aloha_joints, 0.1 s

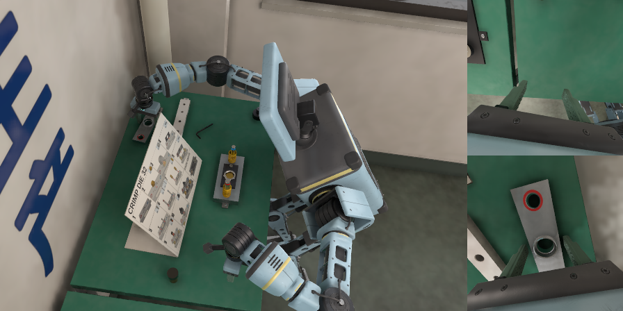R joints 128 40 -97 56 -84 89 -48, 654 -388 871, 0 1 -100, 89 -45 -1, 70. L joints 152 69 -102 119 -73 100 24, 422 338 976, 0 1 -100, -45 -89 -1, 70. Torso joints 327. Base. Camera 589 804 2260, -16 -57 -81, -98 18 6
[2.657, 1.200, -1.775, 2.078, -1.271, 1.737, 0.413, 0.63, 2.232, 0.696, -1.701, 0.973, -1.466, 1.556, -0.833, 0.64, 0.327, 0.000, 0.000, 0.000]

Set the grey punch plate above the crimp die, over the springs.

[2.657, 1.200, -1.774, 2.078, -1.271, 1.737, 0.413, 0.63, 2.221, 0.698, -1.702, 0.976, -1.469, 1.545, -0.832, 0.64, 0.327, 0.000, 0.000, 0.000]
